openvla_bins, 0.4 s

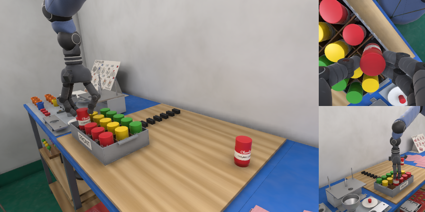R -303 15 759, 5 95 31, -100 3 7, 36, tips 0 -30 176, 15 29 178, -15 28 177. Base. Camera 388, -5 -95 -32

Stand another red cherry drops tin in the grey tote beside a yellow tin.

130 157 138 128 128 128 36 128 128 128 128 128 128 128 128 128 128 128 128
